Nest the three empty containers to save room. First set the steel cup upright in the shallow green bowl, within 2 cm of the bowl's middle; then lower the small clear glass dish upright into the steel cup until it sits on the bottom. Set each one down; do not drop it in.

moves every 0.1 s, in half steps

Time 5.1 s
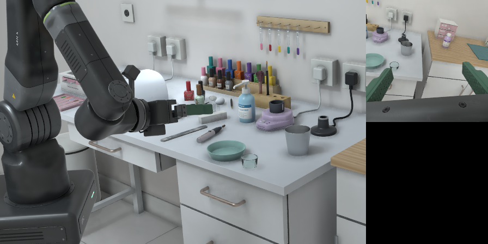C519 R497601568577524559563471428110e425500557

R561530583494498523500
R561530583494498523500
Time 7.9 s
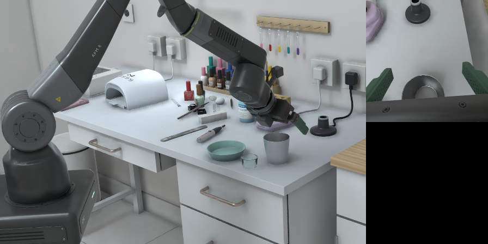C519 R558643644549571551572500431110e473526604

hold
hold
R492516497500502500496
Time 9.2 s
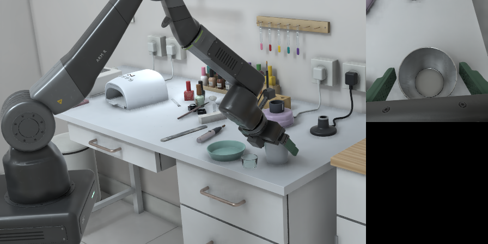C519 R552657641549572548570500428100e478531604

R498498498500500500460
R498498500500500500460
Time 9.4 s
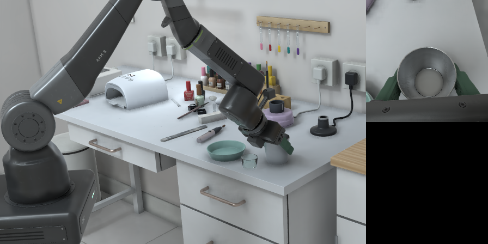C519 R552657641549572548570500428069e478531604

R500498500500500500460
R500498500500500500490
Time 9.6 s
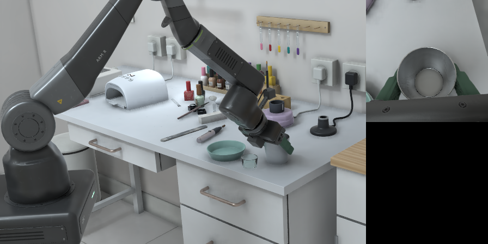C519 R552657641549572548570500428069e478531604

R498498498500500500490
R498498498500500500490
hold
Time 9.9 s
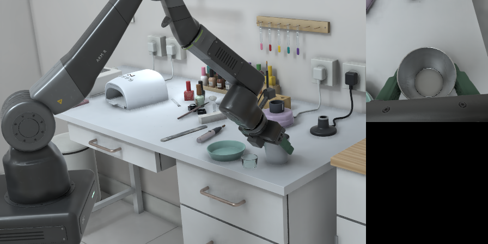C519 R552657641549572548570500428069e478531604

hold
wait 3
R498482500
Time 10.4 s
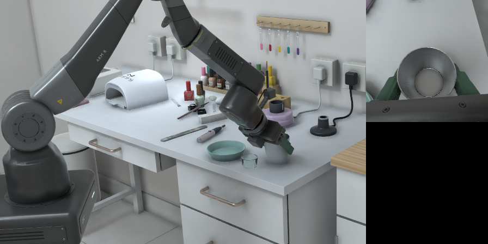C519 R552657641549572548570500428069e478531604

R496462500
R482442506500498500500
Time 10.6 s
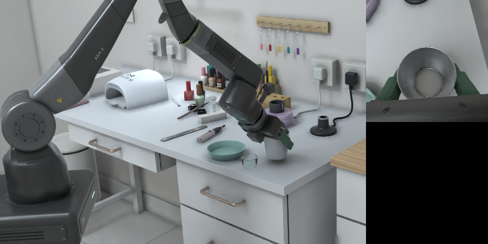C519 R551652642549572548570500429069e476529604

R467436515500494500500
R442454529500490500500
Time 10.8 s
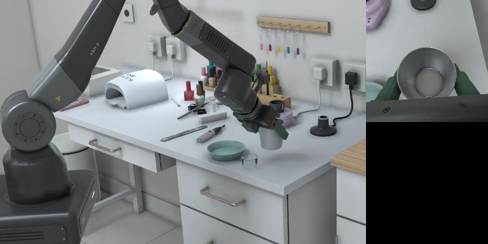C519 R549646643548572549571500430069e471524605

R423482539500488500500
R411500544500486500500
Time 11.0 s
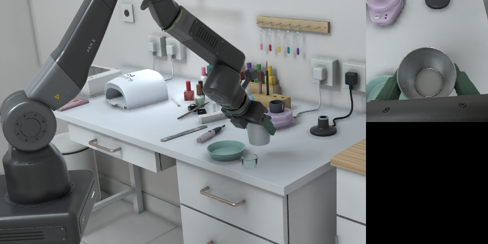C519 R538644648546573551575500434069e466521606

R409508544502484500500
R413510542502484500500
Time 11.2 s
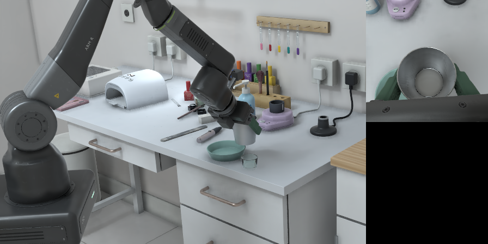C519 R531645652544572554578500437069e463519607

R421512537500486500500
R438508527500490500500
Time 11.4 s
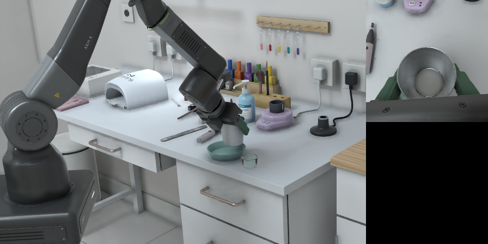C519 R521647657540572556581500442069e462518609

R459504518500492500500
R479500508
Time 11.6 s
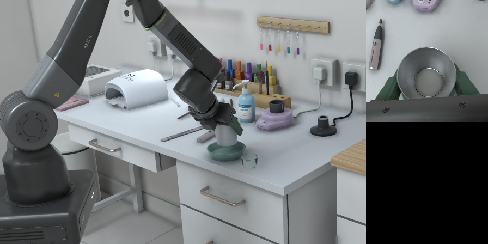C519 R518647658539572557582500443069e461518610

hold
hold
hold
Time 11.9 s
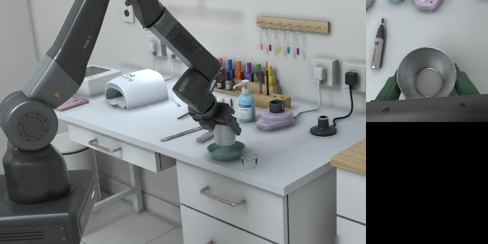C519 R517647659539572557583500444069e461518610

R500498498
R500500498
R500514498
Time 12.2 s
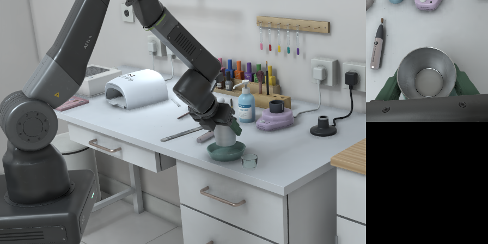C519 R518648659539572557583500444069e461518610

R500528498
R498532498
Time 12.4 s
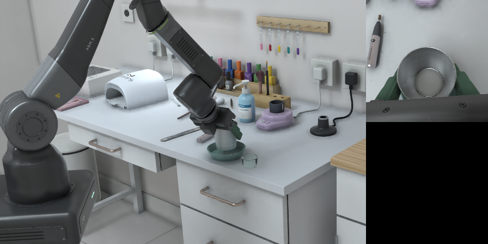C519 R518652659539572557583500444069e463520610

R498528498
R498520498
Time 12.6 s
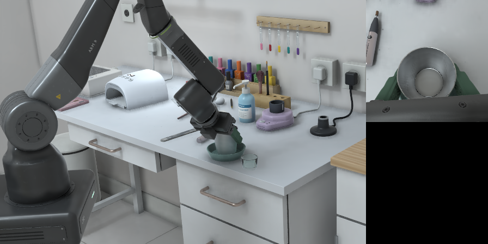C519 R518654659539572557583500444069e466523611

R498514498502500500520
hold
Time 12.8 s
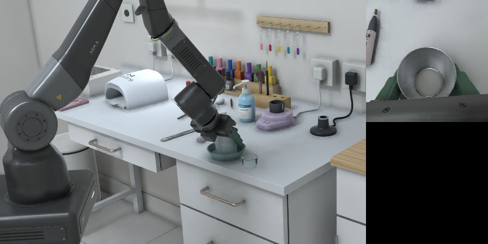C519 R518656659539572558583500444069e468524611

R498500498500500500500
hold
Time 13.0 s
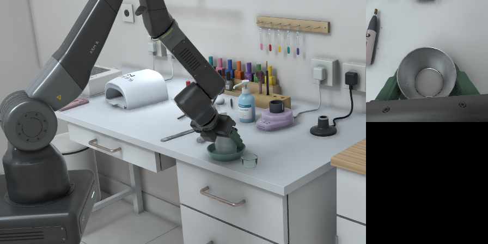C519 R518656659539572557583500444068e468524611

hold
hold
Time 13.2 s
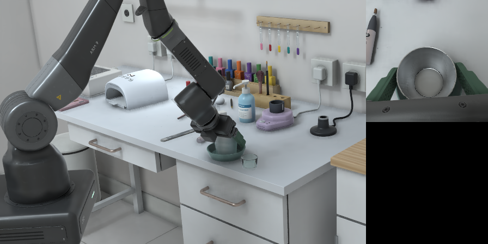C519 R518656659539572557583500444089e468524611

hold
hold
R496484496498496502500
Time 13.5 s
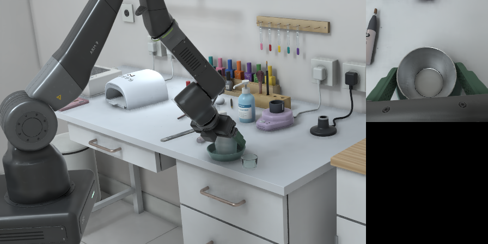C519 R518656659538572557583500444089e468524611

R491468493496492502500
R489448487492486505497
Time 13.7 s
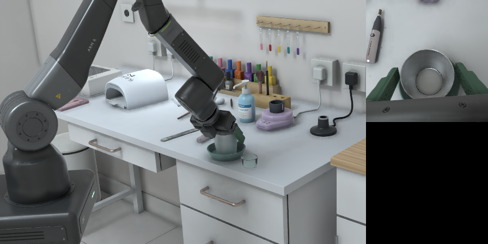C519 R517652658535574557585500447089e465521611

R490440481487484507485
R500444472481484512500
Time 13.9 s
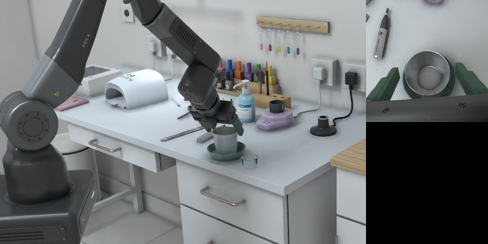C519 R516645656529578555588500453079e459517610

R509456461475486514465
R522472452469490515500
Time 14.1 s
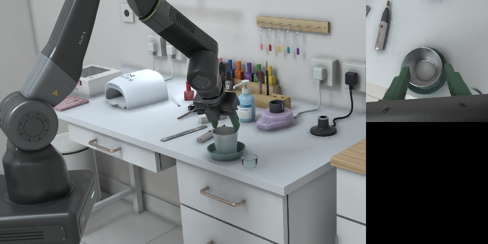C519 R517641651522584549590501457054e455514609

R528486447465494515479
R531496445463498515500
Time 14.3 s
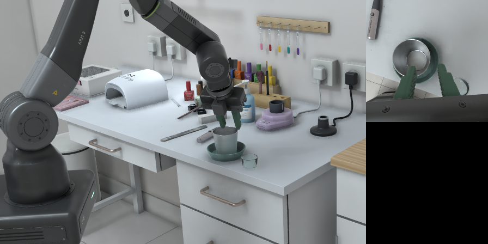C519 R520640647518589541591501459034e454514609

R533500443463498515481
R533508445465498515500
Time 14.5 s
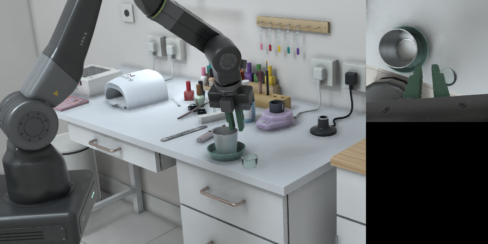C519 R524640640511596526591501460015e456515610

R530518449467498515492
R522534456467498513500
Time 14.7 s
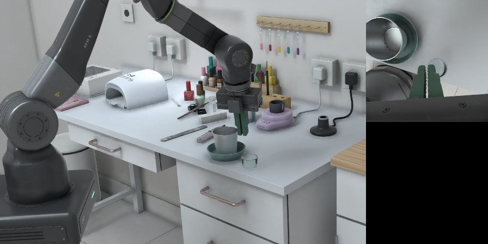C519 R528643635505599514592501460003e460518611

R517546462469498511495
R508548477479498508500
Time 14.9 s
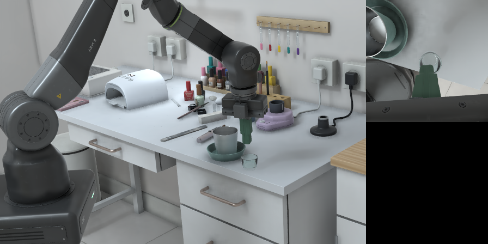C519 R530648631501600504592500461000e464522614

R503538488488500505500
R497520494
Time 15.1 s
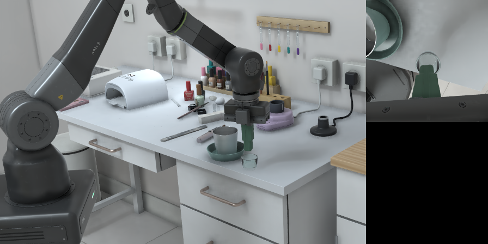C519 R530652631500600501592500461000e467526616

R498506498498500500500
hold
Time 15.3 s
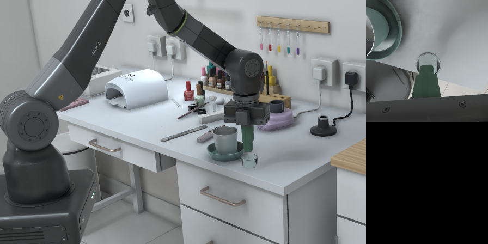C519 R530653631500600500592500461000e468526616

hold
R500510496
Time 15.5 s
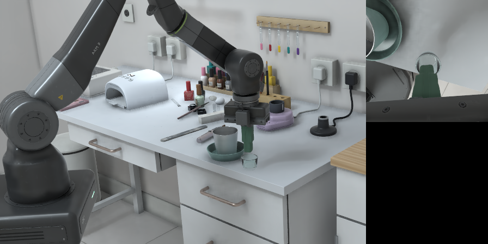C519 R530653631500600500592500461000e468526617

R500524496
R500532496
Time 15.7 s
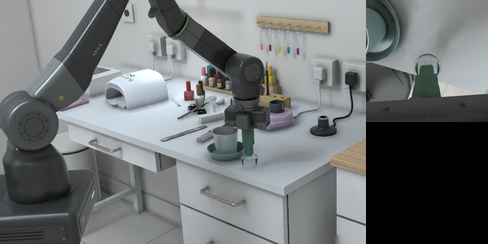C519 R530655630500600500592500461000e469528617

R500530498
R498526498
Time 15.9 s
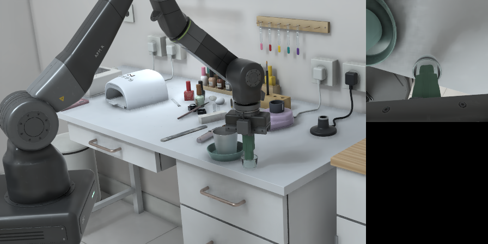C519 R530659630499600500592500461000e471530618

R498520498500500500512
R498512498
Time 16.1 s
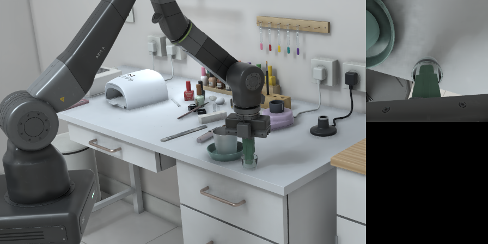C519 R530662630499600500592500461000e472531618

hold
hold
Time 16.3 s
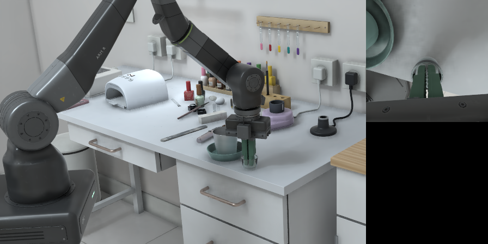C519 R530662630499600500592500461007e473532619

hold
hold
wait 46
